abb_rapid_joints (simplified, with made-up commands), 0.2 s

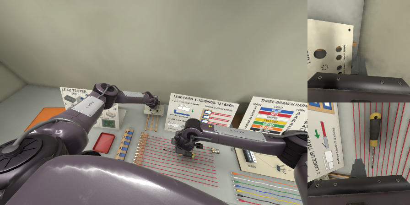R joints 72 25 -107 111 -66 -40 69, 379 -35 101, 29 6 -96, -93 -20 -29, 0. L joints 68 23 -114 55 -23 -29 42, 690 219 35, 63 14 -76, 74 16 65, 0. Torso joints 829. Base. Head 20 50. Camera 129 27 755, 60 22 -77, 34 -94 0
T_ROB_R: MoveAbsJ [71.7,24.7,-106.8,110.5,-65.6,-40.3,68.7], v10, fine, tool0;
T_ROB_R: g_MoveTo 0.0;
T_ROB_L: MoveAbsJ [68.4,23.3,-114.3,55.3,-22.8,-28.6,41.8], v10, fine, tool0;
T_ROB_L: g_MoveTo 0.0;
Set_torso [829.2];
Set_base [0.0,0.0,0.0];
Set_head [20.1,50.3];

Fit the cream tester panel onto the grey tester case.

T_ROB_L: MoveAbsJ [67.5,23.1,-114.7,54.9,-21.6,-28.6,41.3], v50, fine, tool0;
T_ROB_L: g_MoveTo 0.2;
